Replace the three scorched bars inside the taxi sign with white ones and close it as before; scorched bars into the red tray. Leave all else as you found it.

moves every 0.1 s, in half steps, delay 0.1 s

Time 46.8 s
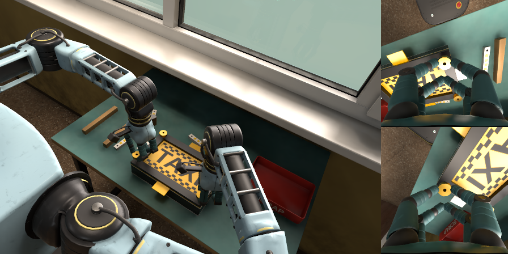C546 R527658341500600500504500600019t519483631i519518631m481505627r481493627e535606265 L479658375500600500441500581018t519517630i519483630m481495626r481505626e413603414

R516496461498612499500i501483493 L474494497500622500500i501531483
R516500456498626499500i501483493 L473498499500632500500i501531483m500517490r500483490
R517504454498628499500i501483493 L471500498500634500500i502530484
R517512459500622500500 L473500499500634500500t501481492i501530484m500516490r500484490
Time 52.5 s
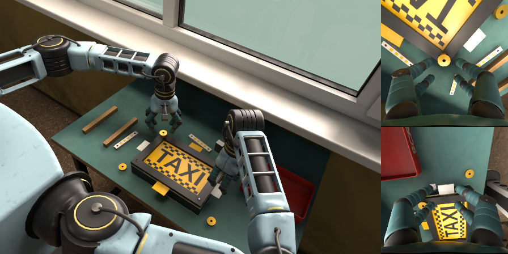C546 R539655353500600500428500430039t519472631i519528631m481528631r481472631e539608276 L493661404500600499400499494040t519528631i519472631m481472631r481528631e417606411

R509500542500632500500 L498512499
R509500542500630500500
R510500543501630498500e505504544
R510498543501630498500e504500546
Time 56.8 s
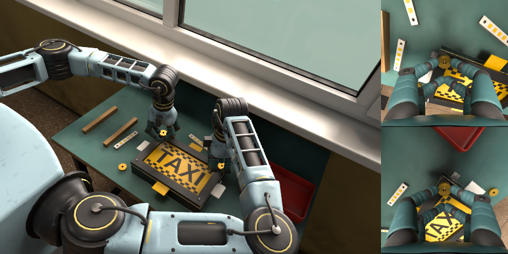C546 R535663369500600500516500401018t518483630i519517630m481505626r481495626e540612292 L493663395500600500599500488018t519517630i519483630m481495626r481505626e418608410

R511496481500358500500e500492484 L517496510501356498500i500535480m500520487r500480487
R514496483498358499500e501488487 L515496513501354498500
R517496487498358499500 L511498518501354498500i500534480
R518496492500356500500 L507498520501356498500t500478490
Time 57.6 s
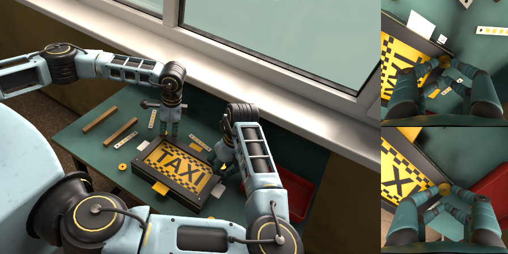C546 R541663365500600500595500532018t519483629i519518630m481505626r481495626e540610288 L498662400500600500493500600018t519517630i519482630m481495626r481505626e421609407

R513496514500356500500 L483498518500356500500
R509496517500364500500 L480498514500364500500t500479490m500519488r500481488
R505496512500406500500 L483498509500404500500
R501496505501452498500 L491496504500450500500
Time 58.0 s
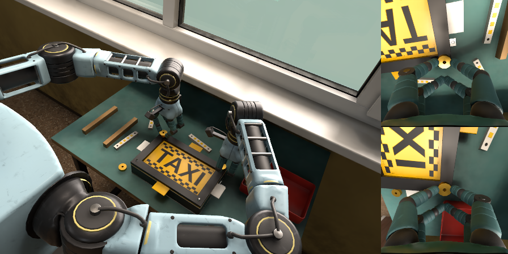C546 R544662368500600500537500593018t518483629i519518630m481505626r481495626e540611291 L496663404500600500419500559018t519517630i519482630m481495626r481505626e419609409

hold
hold
R498496499500500500500
Ri499463477
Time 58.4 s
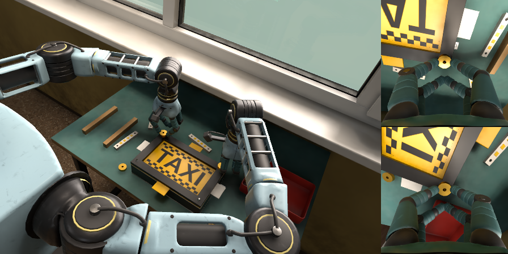C546 R544662369500600500517500599018t518483629i519518630m481505626r481495626e540611292 L495662404500600500408500540018t519517630i519483630m481495626r481505626e419609409

Rt500518492i499471484m500483489r500517489 Lt500483493i500527486m500515491r500485491
R498496499500504500500t500506498i500489496m500494497r500506497 L498496499500502500500t500494498i500510496m500505497r500495497
R498496499500506500500t500499500i500501500m500501500r500499500 L498496499500506500500t500501500i500499500m500499500r500501500
R498494496500512500500t500497500i500503500m500503500r500497500 L498496499500510500500t500503500i500497500m500497500r500503500
R496494495500522500500t500496500i500505500m500504500r500495500 L499496497500522500500t500504500i500495500m500496500r500505500
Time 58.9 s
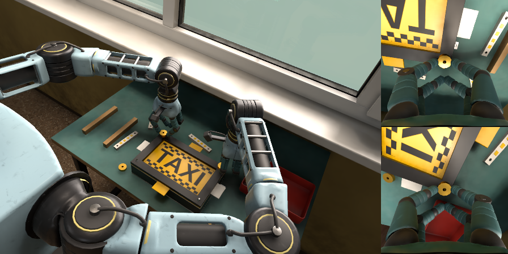C546 R544662369500600500519500598022t519481630i519519630m481507626r481493626e540611292 L496662404500600500409500542022t519519630i519481630m481493626r481507626e419609409

R493496489500560500500t500493500i500506500m500512503r500488503e500492491 L504496493500560500500t500507500i500493500m500488503r500512503
R490498485500602500500t500496501m500514504r500486504 L510498487500602500500t500505501i500495501m500486504r500514504
R485498482500632500500t500498501i500502501m500513504r500488504 L512498484500632500500t500502501m500487504r500513504
R482498483500642500500m500509503r500492503 L509498480500642500500
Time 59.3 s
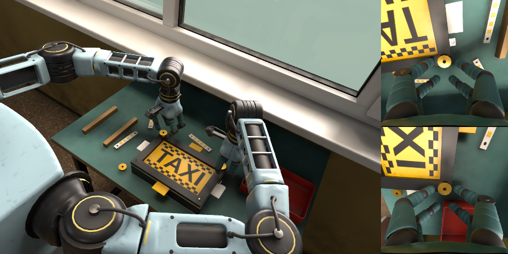C546 R544662367500600500557500582034t519475630i519525630m481518629r481482629e540610290 L497662403500600500433500575035t519526631i519475631m481482629r481518629e420609408

R477498487500646500500r500495501 L504498477500644500500m500495501r500505501
R477498492500646500500t500499500r500497501 L499500477501644498500
R474498497500646500500m500502500 L492500477501646498500
R474498501500646500500 L490498478500646500500t500501500
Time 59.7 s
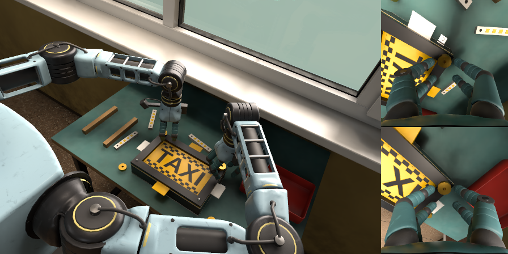C546 R540662365500600500600500508034t519475631i519525631m481524631r481475631e540610288 L498662399500600500515500599035t519525631i519474631m481476631r481524631e422608407

R475498507500646500500 L484498479500646500500
R479498513501646498500e501496514 L482498483500644500500
R481498517501644498500 L477498487500644500500
R485498519501644498500 L476498493500644500500
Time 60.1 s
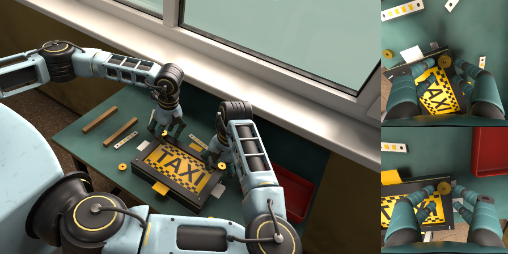C546 R537662366500600500569500428035t519474631i519525631m481526631r481475631e540611289 L496662396500600500586500551036t519526631i519474631m481475631r481525631e420607408

R489498519500646500500 L474498497500644500500
R494498522500646500500 L476500502500644500500
R501498523500646500500 L475500507500646500500
R504500521500646500500 L477500512500646500500
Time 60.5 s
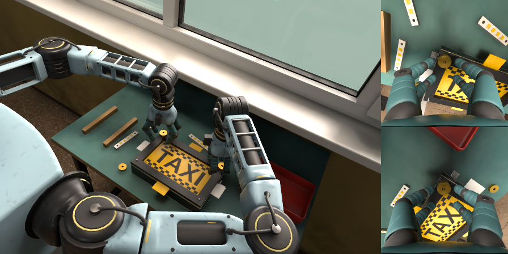C546 R535662370500600500488500401035t519474631i519525631m481526631r481475631e540611293 L492662395500600500594500466036t519526631i519474631m481475631r481525631e417607411

R510498519501646498500 L481498517500644500500
R512498516501644498500 L485498519500644500500
R516498512501644498500 L489498519500644500500
R519500506500646500500e500498509 L494498519500646500500
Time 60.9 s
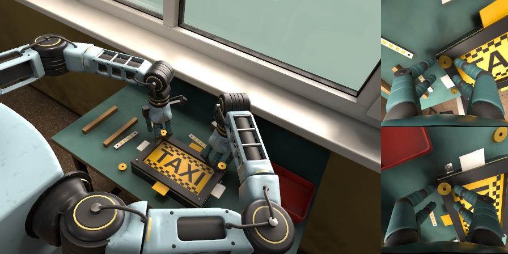C546 R537662373500600500416500446035t519474631i519525631m481526631r481475631e540612297 L489662398500600500534500406036t519526631i519474631m481475631r481525631e414607413

R520498502500646500500 L499498522502646501500
R520498497500646500500 L503500523502646501500
R518500492501644498500 L510500519500644500500
R519502488501646498500 L513502517500644500500
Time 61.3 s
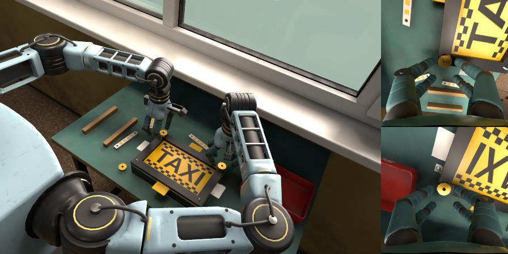C546 R541662374500600500405500531035t519474631i519525631m481526631r481475631e540612297 L490662402500600500448500415036t519526631i519474631m481475631r481525631e413606414

R514502483501646498500 L516502512500644500500
R510500483500638500500 L517502507500638500500
R505500487500596500500 L511500504500596500500
L503500502501550498500
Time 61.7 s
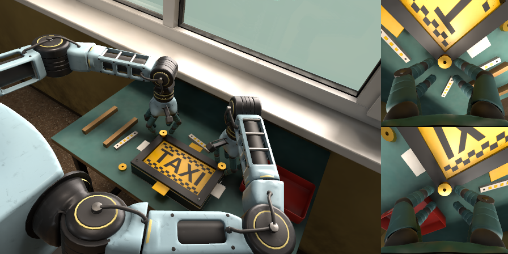C546 R544662371500600500461500592035t519474631i519525631m481526631r481475631e540613295 L493662404500600500402500482036t519526631i519474631m481475631r481525631e416606412

hold
R497498498500502500500
L498498499
R498498499t500504500i500494500m500495500r500505500 Lt500495500i500506500m500504501r500496501
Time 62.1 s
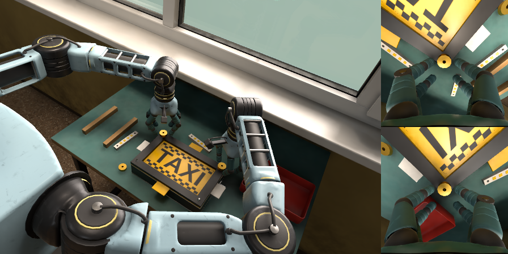C546 R544662371500600500473500596035t519474631i519525631m481526631r481475631e540613294 L493662405501600500400501495036t519526631i519474631m481475631r481525631e416606411

R498498499500498500500 L499498497500498500500
R497498501500494500500t500504500i500494500m500495500r500505500 L497500498500494500500t500495500i500506500m500505500r500496500
R496498502500490500500t500504500i500495500m500495500r500505500 L496500500500488500500t500495500i500506500m500506500r500494500
R496498502500478500500t500504500i500499499m500495500r500504500 L494500499500478500500t500499499i500502499m500502499r500498499
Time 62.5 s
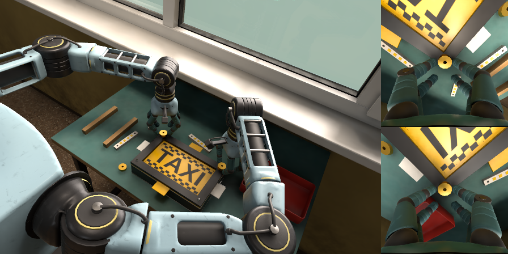C546 R544662371500600500471500596026t519478631i519520632m481521631r481480631e540613294 L493662404500600500400500493024t519521631i519480631m481479631r481521631e417606411

R493498508500440500500t500504500r500503500 L489498496500440500500t500489496i500518493m500518493r500482493
R489498512500398500500t500506498i500486495m500489496r500511496e500494516 L482498492500398500500t500475488i500537478m500536479r500464479
R482498515500368500500t500519491i500465482m500470484r500531483 L479498488500368500500t500466480i500547463m500544465r500456465
R479498513500358500500t500530482i500454467m500459469r500541468 L478496485500358500500t500468481i500544466m500531475r500469475
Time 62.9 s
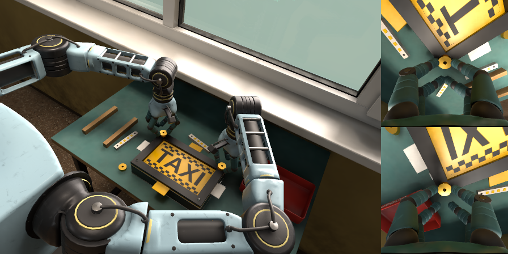C546 R543662372500600500435500576020t519482631i519518631m481512629r481488629e540613296 L492663404500600500411500454018t518518630i519483630m481495626r481505626e415606412

R477496508500354500500t500527486i500459473m500472480r500528480 L483496481500356500500t500470484i500543470m500528479r500471479
R475496504500354500500t500523488i500463477m500478485r500522485 L487496479500354500500t500472486i500541472m500526481r500474481
R475496500500354500500t500521490i500465479m500480487r500520487 L492496477498354499500t500473487i500540474m500525483r500475483
R475496495500356500500t500520491i500467481m500482489r500519489 L498496476498354499500t500474488i500538476m500524484r500476484
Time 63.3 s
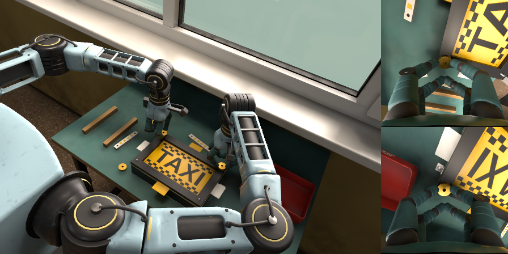C546 R540663374500600500400500499018t519482630i519517631m481505626r481495626e540613297 L489663401500600501479501402018t518517630i519483630m481495626r481505626e414606413

R476496489500356500500t500520491i500467482r500518489 L502496476498354499500t501475488i500537477m500523485r500477485
R478496485500354500500t500519491i500468482m500483489e501492489 L506498478500354500500t501476489i500536479m500522486r500478486
R483496481500354500500t500519492i500469483m500483490r500517490 L511498481501356498500t501478490i500534480m500520487r500480487
R487496479500354500500 L516496484501356498500t500479491i500533482m500519489r500481489
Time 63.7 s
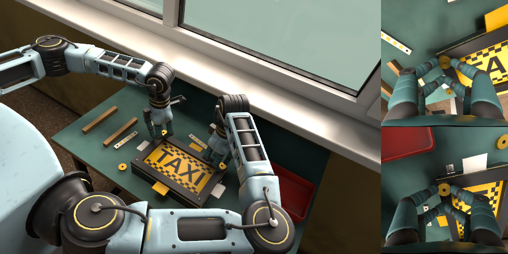C546 R536662372500600500438500422018t519482630i519517631m481505626r481495626e540612296 L490663397499600500562500422018t519517630i519483631m481495626r481505626e415607413

R492496477500356500500 L519496488501356498500i500532483m500518490r500483490
R495496476500354500500 L520496493500354500500t500480492i500531483m500517490
R501496478500354500500 L522498498500354500500t500481493i500531484m500516491r500484491
R506496478500354500500 L521498503501354498500t500482493i500529485m500515491r500485492
